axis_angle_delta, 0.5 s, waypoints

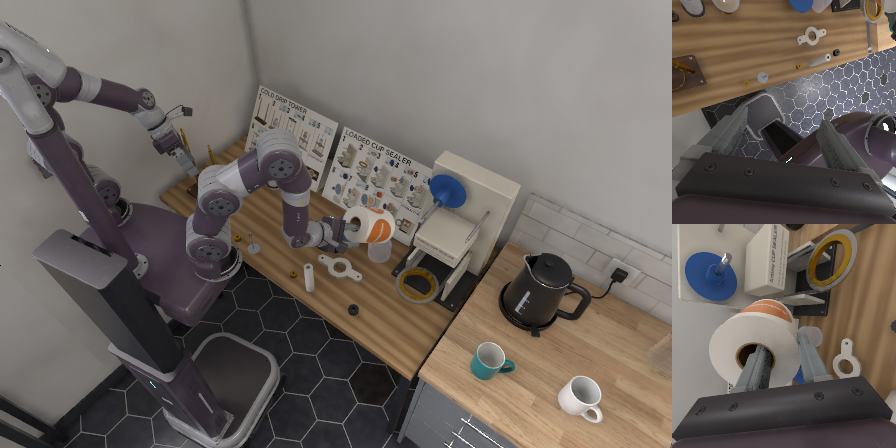R 341 -466 309, 68 -46 -57, -69 -12 -72, 38. L 280 45 437, 6 -43 -90, -62 -73 31, 94. Base. Camera -413 -777 1352, 57 28 -77, 44 -90 -1

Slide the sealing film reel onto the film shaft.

right position: -2.3 -4.3 4.8; rotation: 0.19 -0.94 0.27 34.9; gripper: 2.5
left position: -0.1 0.0 0.1; rotation: -0.07 -0.95 0.29 0.1
base: 0.0 0.0 0.0
